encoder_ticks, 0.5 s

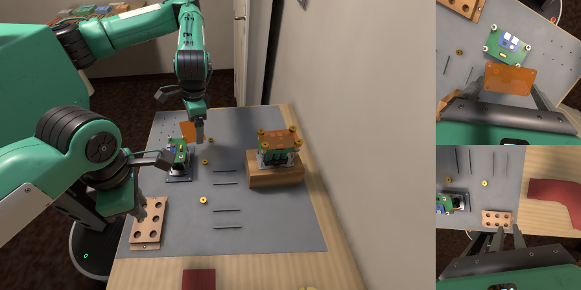R joints 107 43 -96 119 -77 88 45, 485 -155 205, 1 1 -100, 50 -87 0, 20. L joints 95 44 -94 116 98 -85 -76, 492 151 135, -8 -7 -99, -53 85 -2, 103. Torso joints 575. Base. Camera 707 -286 592, -21 63 -75, 97 24 -7
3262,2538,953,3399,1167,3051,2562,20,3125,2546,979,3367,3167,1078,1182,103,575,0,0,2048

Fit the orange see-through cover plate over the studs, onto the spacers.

3242,2611,915,3418,1124,3031,2506,20,3138,2449,967,3450,3102,1063,1177,93,577,0,0,2048
